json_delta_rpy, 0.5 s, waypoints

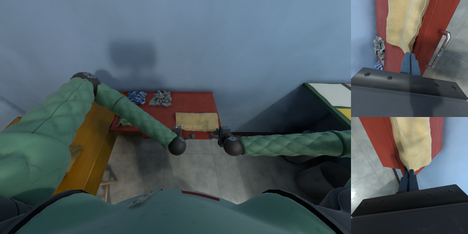R 532 -278 783, 79 -1 -61, 61 0 79, 2. L 535 -12 783, 79 -1 -61, -61 1 -79, 2. Base. Head 0 52. Camera 136 -4 1433, 62 0 -79, 0 -100 0

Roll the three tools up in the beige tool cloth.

{"right": {"position": {"x": 0.3, "y": 0.0, "z": -0.2}, "grip": 0.15}, "left": {"position": {"x": 0.1, "y": -0.1, "z": -0.3}, "rotation": {"roll": 0.0, "pitch": 0.1, "yaw": 0.0}, "grip": 0.14}, "head": {"pan": 0.1, "tilt": -0.1}}
